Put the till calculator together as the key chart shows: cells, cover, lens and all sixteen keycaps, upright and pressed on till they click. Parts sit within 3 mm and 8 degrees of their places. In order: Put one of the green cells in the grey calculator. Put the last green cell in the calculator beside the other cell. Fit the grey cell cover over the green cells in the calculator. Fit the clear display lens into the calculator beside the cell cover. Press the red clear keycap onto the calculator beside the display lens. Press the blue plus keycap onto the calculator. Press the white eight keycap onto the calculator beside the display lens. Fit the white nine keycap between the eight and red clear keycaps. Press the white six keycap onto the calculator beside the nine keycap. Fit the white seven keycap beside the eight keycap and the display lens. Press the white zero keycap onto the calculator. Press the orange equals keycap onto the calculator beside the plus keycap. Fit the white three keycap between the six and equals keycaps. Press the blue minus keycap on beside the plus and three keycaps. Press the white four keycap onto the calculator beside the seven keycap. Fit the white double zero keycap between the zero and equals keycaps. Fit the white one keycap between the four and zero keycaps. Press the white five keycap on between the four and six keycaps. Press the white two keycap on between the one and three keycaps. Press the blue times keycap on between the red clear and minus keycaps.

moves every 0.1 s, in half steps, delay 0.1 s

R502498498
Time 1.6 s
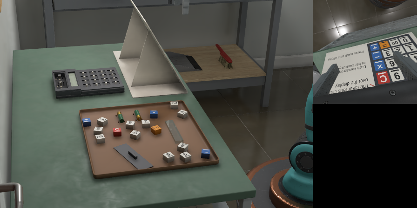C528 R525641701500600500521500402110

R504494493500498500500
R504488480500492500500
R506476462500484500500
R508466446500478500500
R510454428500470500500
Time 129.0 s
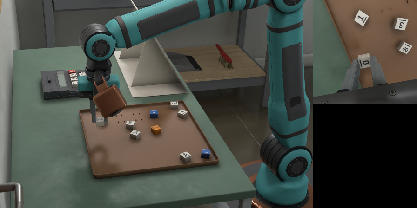C528 R463682571500600500599500512022

R500476540500548500500
R499480542502548500500
R500482542502548500500
R499484542502548502500
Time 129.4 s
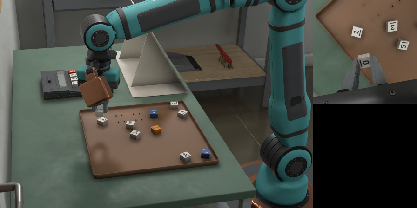C528 R463678579500600500598500480022

R499484543500548502500
R500486542501548502500
R499488543500548500500
R500490544500548500500
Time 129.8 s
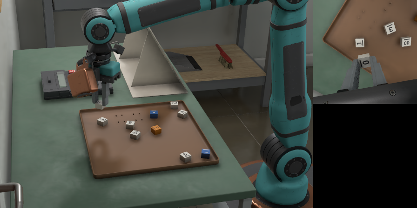C528 R463676586500600500588500452022

R499490544500548500500
R500492545500548500500
R500492543501548502500
R501494544501548502500
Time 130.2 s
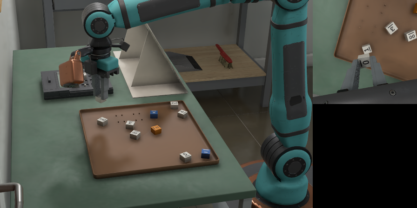C528 R462675594500600500570500429022

R499496544501548501500
R499496544500548500500
R500498544500548500500
R500498545500548500500
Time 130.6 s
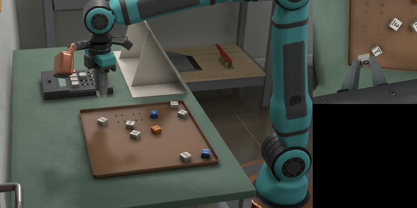C528 R462675601500600500547500412022

R500498543500548500500
R500498544500548500500
R499498544502548501500
R500498546502548501500
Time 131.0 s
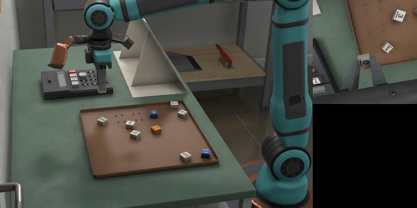C528 R462675608500600499523499403022

R499496545502548500500
R499498542500548500500
R500498542500548500500
R499498542500548500500
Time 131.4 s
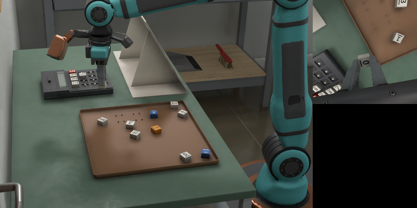C528 R461675616500600500490500401022

R501498544502548500500
R500496545502548500500
R501498543502546500500
R500498544501548502500
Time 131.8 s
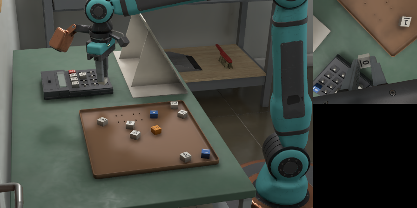C528 R461675623500600500465500406022

R499498544501548502500
R500496545501548502500
R499496545500548500500
R500498542500548500500
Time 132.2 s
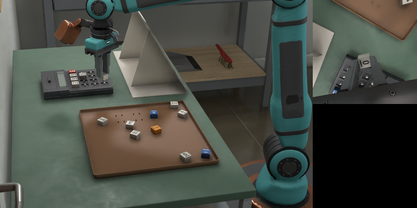C528 R460675632500600500437500423022

R499498542500548500500
R500500541501548499500
R499500543501548499500
R500504543501546498500
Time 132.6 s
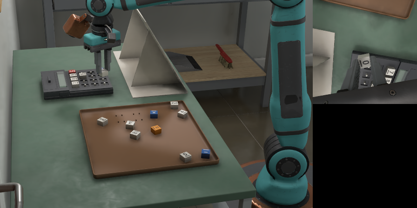C528 R460675639500600500417500444022

R500506543502544501500
R501512542502540501500
R502516541502536501500
R500524537500528500500
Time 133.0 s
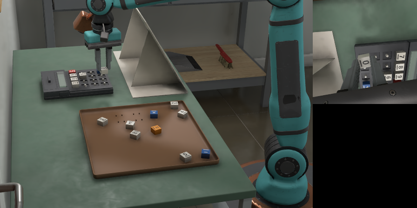C528 R460677647500600500406500467022

R500530530500518500500
R501532519500510500500
R502528507
R502520501
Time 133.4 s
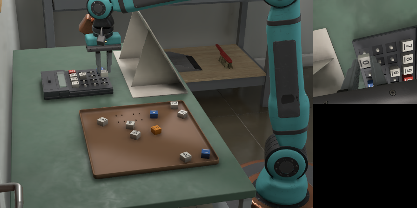C528 R459683651500600500403500475022

hold
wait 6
R503496497
hold
hold
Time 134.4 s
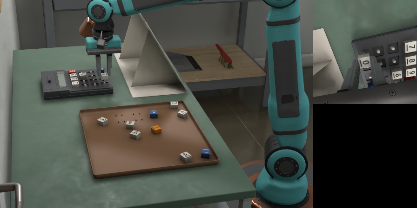C528 R460684651500600500403500475022

R502498499
hold
R502504499
R502512499
R502518499
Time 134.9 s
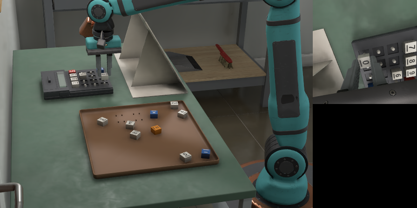C528 R460685651500600500403500475022

R502522499
R502522499
R502522499
R502518499
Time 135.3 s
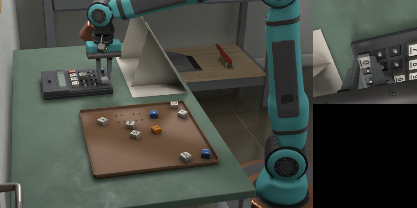C528 R460689651500600500403500475022

R502516499
R502516499
R502518499
R502512499
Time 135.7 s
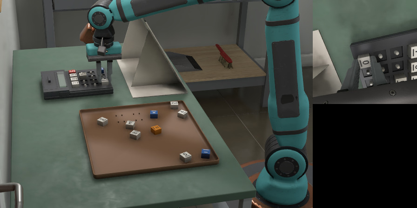C528 R460690650500600500403500475022

R502500499
R502494499
hold
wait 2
R502494499500500500510
